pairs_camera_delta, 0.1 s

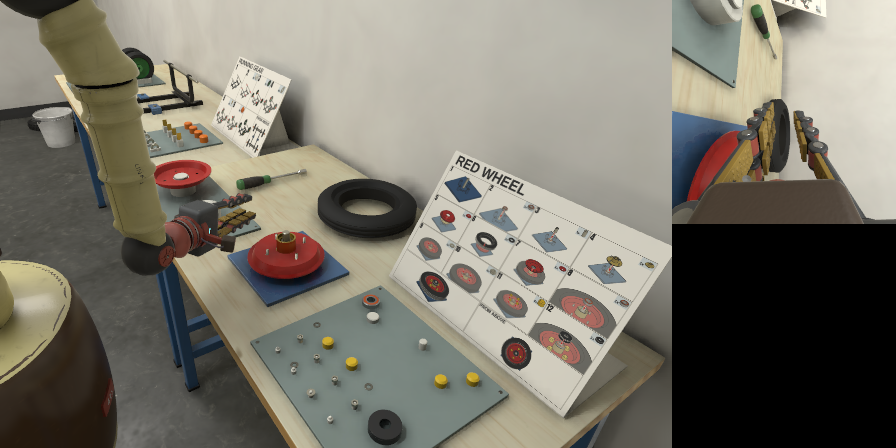R -202 -36 1011, 39 -29 87, 14 -92 -37, 25. Base. Camera 612, 3 -86 -52

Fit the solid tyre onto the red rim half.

position x=+22 y=-6 z=+6 rotation rx=-2.4 ry=+0.2 rz=+9.2 grip=+40 | base forward=+0 left=+0 turn_left=+0.0
